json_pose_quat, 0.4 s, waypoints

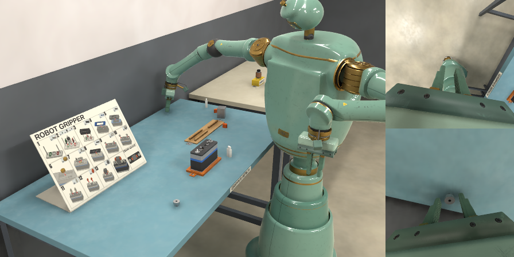R 246 -783 22, 16 -11 -98, 52 86 -1, 43. L 364 340 187, 1 0 -100, 41 -91 0, 23. Base. Camera 1299 1056 845, -50 -76 -41, -83 56 -2
{"right": {"position": [0.246, -0.783, 0.022], "rotation": [0.093, 0.266, 0.959, -0.031], "gripper": 0.043}, "left": {"position": [0.364, 0.340, 0.187], "rotation": [0.001, 0.978, 0.208, 0.003], "gripper": 0.023}, "base": [0.000, 0.000, 0.000]}

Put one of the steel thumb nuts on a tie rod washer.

{"right": {"gripper": 0.012}}
